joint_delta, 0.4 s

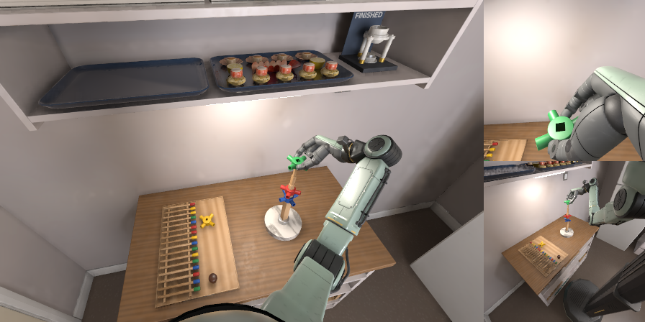R joints 51 43 83 56 -103 4, 622 -325 427, 15 67 -72, 97 -23 0, 22, tips 19 27 149, 20 82 150, 8 54 76, -14 51 68. Torso joints 822. Base. Head -11 43. Camera 111 -16 948, 72 -14 -68, -19 -98 0

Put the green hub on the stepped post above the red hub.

R503487447512519445485t500509498i501492498m500500500r500500500 B500500500
